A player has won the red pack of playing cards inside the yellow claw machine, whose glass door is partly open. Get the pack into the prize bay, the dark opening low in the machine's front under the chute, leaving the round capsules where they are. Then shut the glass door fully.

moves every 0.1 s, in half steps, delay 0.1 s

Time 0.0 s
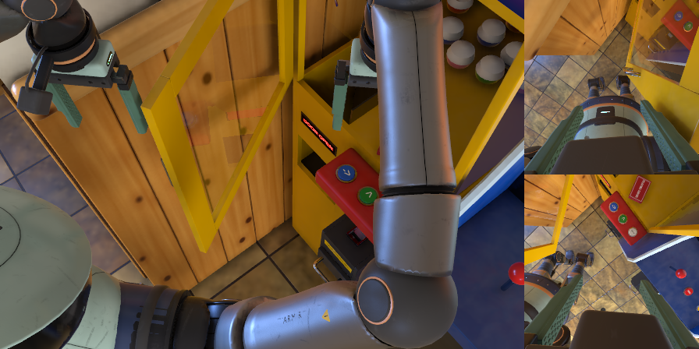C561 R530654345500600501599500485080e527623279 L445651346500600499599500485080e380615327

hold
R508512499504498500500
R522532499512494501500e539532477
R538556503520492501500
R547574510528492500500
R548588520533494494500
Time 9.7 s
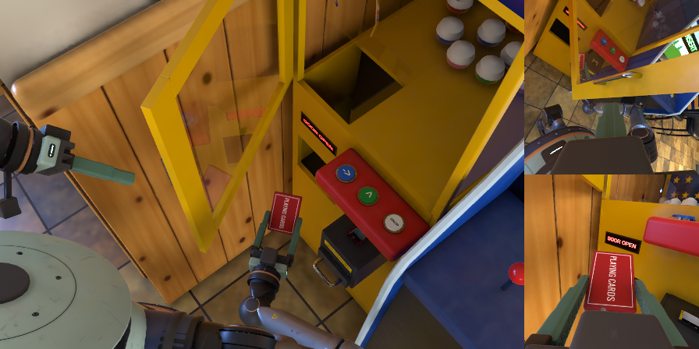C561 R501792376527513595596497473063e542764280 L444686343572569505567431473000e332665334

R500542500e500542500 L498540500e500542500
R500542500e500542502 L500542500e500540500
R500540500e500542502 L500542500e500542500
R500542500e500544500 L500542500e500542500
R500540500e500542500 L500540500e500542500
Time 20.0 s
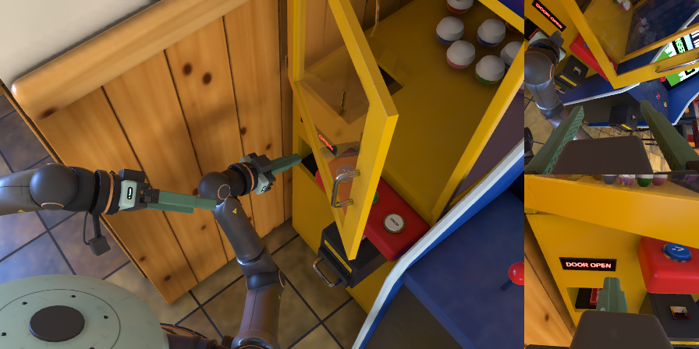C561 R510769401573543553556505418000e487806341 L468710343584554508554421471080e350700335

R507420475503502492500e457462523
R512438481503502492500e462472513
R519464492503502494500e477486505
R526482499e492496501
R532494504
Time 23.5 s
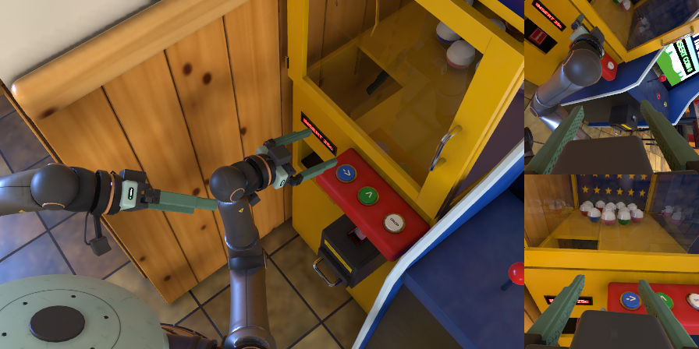C561 R522744393577536553556504417079e480793348 L468710343583554508554421471080e350700335

hold
hold
hold
hold
hold
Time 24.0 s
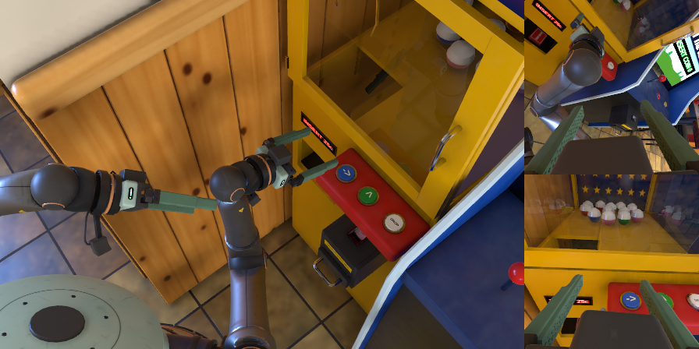C561 R522744393577536553556504417080e480793348 L468710343583554508554421471080e350700335

hold
hold
hold
hold
hold
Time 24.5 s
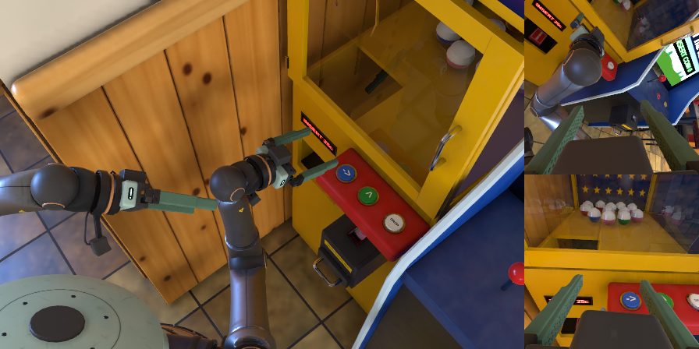C561 R522744393577536553556504417080e480793348 L468710343583554508554421471080e350700335

done
